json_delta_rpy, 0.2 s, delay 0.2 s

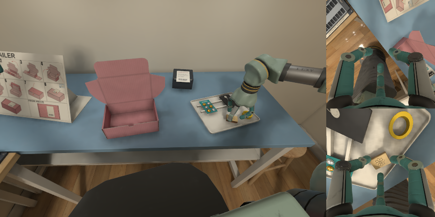R 417 -450 41, 0 0 -100, -100 3 0, 52, tips 0 -34 146, 29 17 147, -29 17 147. L 460 296 345, 17 0 -99, 92 -34 16, 44, tips 0 30 147, 25 -15 147, -26 -15 147. Base. Head -15 46. Camera 103 -22 513, 67 -18 -72, -26 -97 0

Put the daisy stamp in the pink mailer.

{"right": {"position": {"x": -0.4, "y": 1.0, "z": -0.3}, "grip": 0.37}}
